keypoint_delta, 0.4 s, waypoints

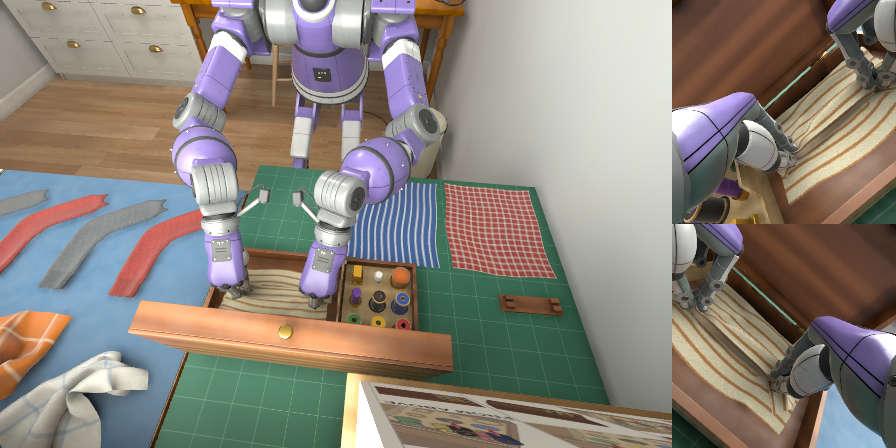R -189 591 271, 0 100 -2, 8 -2 -100, 0, tips 16 38 125, 24 50 126, 8 48 126, -10 43 55. L -40 590 253, -1 100 -2, 30 2 95, 0, tips 15 -39 125, 25 -50 126, 7 -51 127, -10 -44 55. Base. Camera 1379, 0 81 59, 100 0 0

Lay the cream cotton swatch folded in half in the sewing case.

R497502506498500511500500490t499493499i500513500m498514499r500498511 L504505505503500510498500493t500508499i499492499m499488499r500503509 B500500500
